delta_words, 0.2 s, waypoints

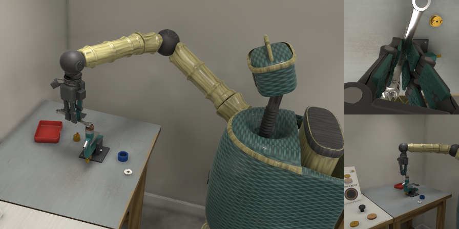R -276 837 1224, 0 100 0, 47 -1 88, 13. Camera 1033, 7 54 84, 99 -13 0

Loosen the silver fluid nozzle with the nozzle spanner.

R left 2 near 8 ccw 6 close 13
